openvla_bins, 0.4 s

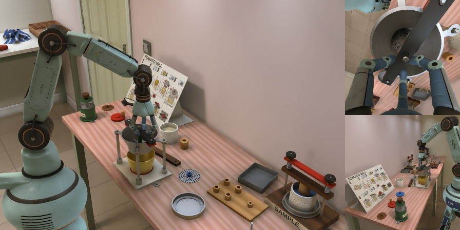R -121 70 1571, -2 88 47, 83 -25 50, 32, tips 0 -26 146, 18 13 144, -19 13 145. Base. Camera 1043, 0 -87 -49

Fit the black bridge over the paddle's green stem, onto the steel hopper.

128 131 129 128 128 128 31 128 128 128 128 128 128 128 128 128 128 128 128
